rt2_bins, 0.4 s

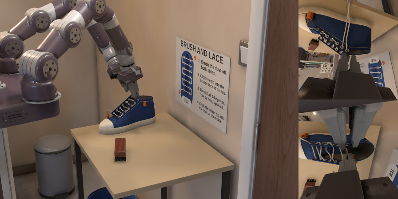R 536 -10 147, 23 1 -97, 97 10 23, 2. L 536 47 163, 12 -70 -71, 99 5 11, 12. Base. Camera -353 -1557 782, 50 80 -35, 85 -53 -1

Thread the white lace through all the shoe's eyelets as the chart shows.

0 128 127 136 129 128 128 255 127 123 134 133 131 129 222 128 128 128
